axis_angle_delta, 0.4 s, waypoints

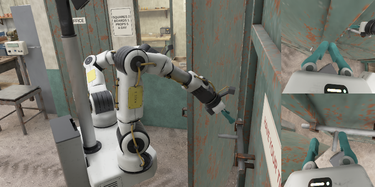R 476 -212 1345, 59 -27 -76, -42 -91 -1, 48. L 430 78 1469, 62 -56 -54, -67 -74 0, 0. Camera -197 -864 1848, 38 84 -39, 89 -44 -9

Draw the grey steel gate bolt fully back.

right position: -3.6 2.1 -4.7; rotation: -0.22 -0.36 -0.91 18.7
left position: 0.0 0.1 0.0; rotation: -0.94 -0.19 0.28 0.1; gripper: 0.0
